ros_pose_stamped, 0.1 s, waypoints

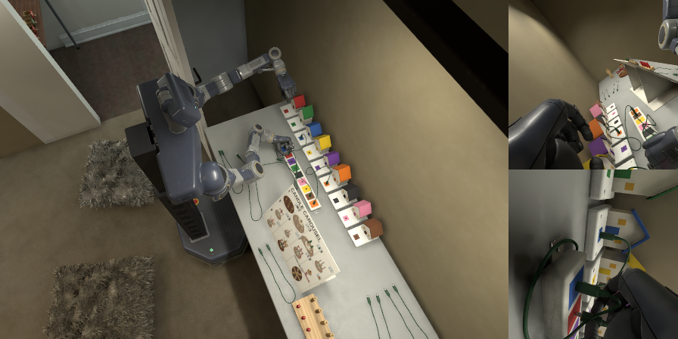R 537 12 48, 20 -82 -54, 97 23 0, 1, tips 18 34 106, 19 56 108, 7 44 63, -10 42 56, -22 41 51. L 580 188 282, 0 -50 -87, -1 87 -50, 12, tips 18 -28 106, 18 -65 107, 7 -44 75, -10 -41 66, -21 -39 59. Base. Camera 79 -742 1607, 14 43 -89, 93 -37 -3
right_pose: {position: {x: 0.5365, y: 0.0120, z: 0.0478}, orientation: {x: 0.544, y: 0.689, z: -0.296, w: 0.377}}
right_gripper: {position: 0.0007}
right_thumb: {thumb_x: 0.0180, thumb_y: 0.0343, thumb_z: 0.1061}
right_index: {index_x: 0.0185, index_y: 0.0558, index_z: 0.1079}
right_middle: {middle_x: 0.0065, middle_y: 0.0441, middle_z: 0.0627}
right_ring: {ring_x: -0.0097, ring_y: 0.0420, ring_z: 0.0561}
right_little: {little_x: -0.0216, little_y: 0.0409, little_z: 0.0512}
left_pose: {position: {x: 0.5795, y: 0.1876, z: 0.2824}, orientation: {x: 0.006, y: -0.966, z: 0.260, w: 0.000}}
left_gripper: {position: 0.0117}
left_thumb: {thumb_x: 0.0176, thumb_y: -0.0280, thumb_z: 0.1063}
left_index: {index_x: 0.0176, index_y: -0.0654, index_z: 0.1074}
left_middle: {middle_x: 0.0065, middle_y: -0.0440, middle_z: 0.0747}
left_ring: {ring_x: -0.0103, ring_y: -0.0406, ring_z: 0.0660}
left_little: {little_x: -0.0213, little_y: -0.0395, little_z: 0.0593}
base: {forward: 0.0000, left: 0.0000, turn_left: 0.000}

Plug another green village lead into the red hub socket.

right_pose: {position: {x: 0.5366, y: 0.0119, z: 0.0445}, orientation: {x: 0.546, y: 0.686, z: -0.295, w: 0.380}}
right_gripper: {position: 0.0000}
right_thumb: {thumb_x: 0.0182, thumb_y: 0.0409, thumb_z: 0.1028}
right_index: {index_x: 0.0195, index_y: 0.0480, index_z: 0.1038}
right_middle: {middle_x: 0.0065, middle_y: 0.0441, middle_z: 0.0626}
right_ring: {ring_x: -0.0097, ring_y: 0.0422, ring_z: 0.0557}
right_little: {little_x: -0.0212, little_y: 0.0409, little_z: 0.0513}
left_pose: {position: {x: 0.5793, y: 0.1877, z: 0.2830}, orientation: {x: 0.007, y: -0.966, z: 0.259, w: -0.001}}
left_gripper: {position: 0.0122}
left_thumb: {thumb_x: 0.0176, thumb_y: -0.0271, thumb_z: 0.1062}
left_index: {index_x: 0.0176, index_y: -0.0652, index_z: 0.1074}
left_middle: {middle_x: 0.0065, middle_y: -0.0435, middle_z: 0.0742}
left_ring: {ring_x: -0.0107, ring_y: -0.0402, ring_z: 0.0662}
left_little: {little_x: -0.0216, little_y: -0.0394, little_z: 0.0596}
base: {forward: 0.0001, left: 0.0004, turn_left: 0.000}
